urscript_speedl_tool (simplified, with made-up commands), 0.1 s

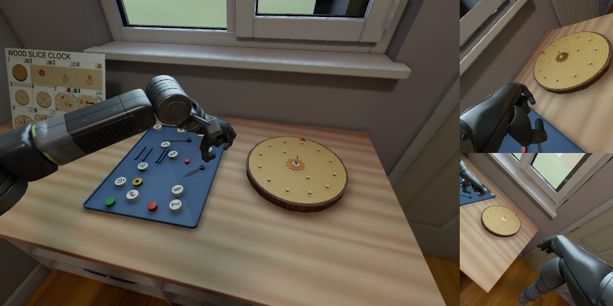R 388 102 94, 0 100 1, 5 -1 100, 96, tips 15 -12 123, 21 106 124, 4 106 125, -13 107 122, -28 104 102. L -34 373 425, 0 100 1, -69 1 -73, 20, tips 17 -23 107, 17 -71 108, 7 -44 74, -10 -40 66, -21 -39 60. Base. Head 3 29. Camera 463, -1 65 76, 100 1 0

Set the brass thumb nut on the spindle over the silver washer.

right: speedl(in_tool([0.000, 0.000, 0.000, 0.00, 0.00, 0.00]), a=5)
right: rq_move(0)
right: set_thumb([0.000, 0.000, 0.000])
right: set_index([0.000, 0.000, 0.000])
right: set_middle([0.000, 0.000, 0.000])
right: set_ring([0.000, 0.000, 0.000])
right: set_little([0.000, 0.000, 0.000])
left: speedl(in_tool([-0.186, 0.207, 0.024, 0.04, 0.05, -0.22]), a=5)
left: rq_move(204)
left: set_thumb([0.000, 0.000, 0.000])
left: set_index([0.000, 0.000, 0.000])
left: set_middle([0.000, 0.000, 0.000])
left: set_ring([0.000, 0.000, 0.000])
left: set_little([0.000, 0.000, 0.000])
set_base([0.000, 0.000, 0.00])
set_head([0.00, 0.00])
